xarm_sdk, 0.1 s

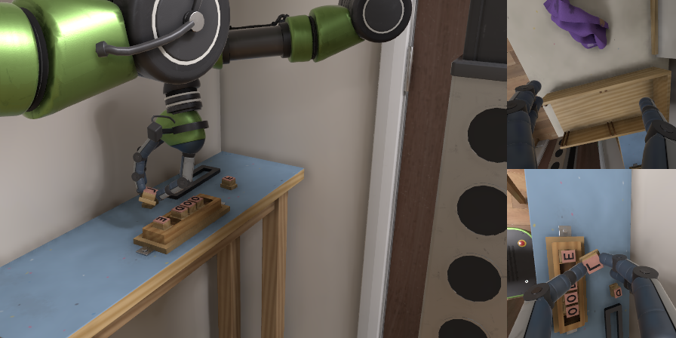R 414 88 89, 34 25 -91, 93 6 36, 22, tips 0 -14 145, 12 18 148, -12 32 147. L 281 727 219, 4 2 -100, 94 -33 3, 126, tips 0 75 145, 12 -74 147, -12 -74 147. Base. Camera -194 788 484, 47 -80 -37, -86 -51 0
right.set_servo_cartesian([414.3, 87.9, 89.3, 158.1, -12.3, 98.4])
right.set_gripper_position(150)
right.move_thumb(0.0, -14.1, 144.5)
right.move_index(11.5, 18.1, 148.4)
right.move_middle(-11.5, 32.4, 146.5)
left.set_servo_cartesian([280.8, 727.3, 218.6, 178.2, -1.7, 70.5])
left.set_gripper_position(850)
left.move_thumb(0.0, 75.2, 145.4)
left.move_index(11.5, -74.1, 146.5)
left.move_middle(-11.5, -74.1, 146.5)
base.move(0.0, 0.0, 0.0)

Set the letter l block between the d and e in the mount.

right.set_servo_cartesian([400.4, 79.8, 84.9, 171.0, -2.8, 76.0])
right.set_gripper_position(50)
right.move_thumb(0.0, -6.9, 141.8)
right.move_index(11.5, 7.6, 144.4)
right.move_middle(-11.5, 33.1, 146.6)
left.set_servo_cartesian([281.2, 727.6, 218.4, 178.2, -1.7, 70.5])
base.move(-0.1, 0.1, 0.0)
